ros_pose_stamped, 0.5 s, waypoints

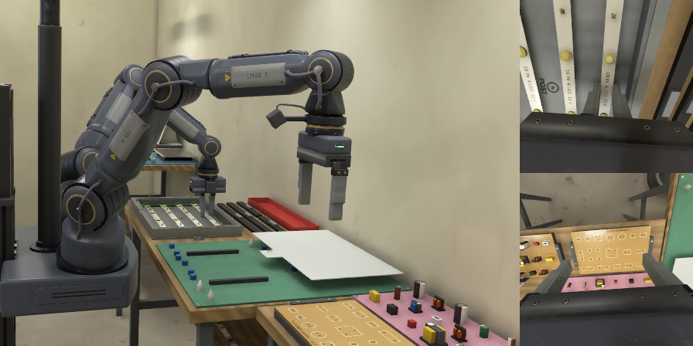R 387 -618 258, 0 0 -100, 0 100 0, 110. L 470 356 15, 0 0 -100, 100 -1 0, 17. Base. Camera -70 -1522 465, 35 92 -15, 94 -35 6
right_pose: {position: {x: 0.3866, y: -0.6182, z: 0.2579}, orientation: {x: -0.001, y: -1.000, z: 0.000, w: 0.001}}
right_gripper: {position: 0.1100}
left_pose: {position: {x: 0.4700, y: 0.3560, z: 0.0150}, orientation: {x: 0.712, y: 0.702, z: 0.001, w: 0.000}}
left_gripper: {position: 0.0167}
base: {forward: 0.0000, left: 0.0000, turn_left: 0.000}

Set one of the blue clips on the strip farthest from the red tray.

right_pose: {position: {x: 0.3867, y: -0.6180, z: 0.2581}, orientation: {x: 0.000, y: -1.000, z: 0.000, w: 0.000}}
left_pose: {position: {x: 0.4697, y: 0.3558, z: 0.0184}, orientation: {x: 0.712, y: 0.702, z: 0.001, w: 0.000}}
left_gripper: {position: 0.0317}
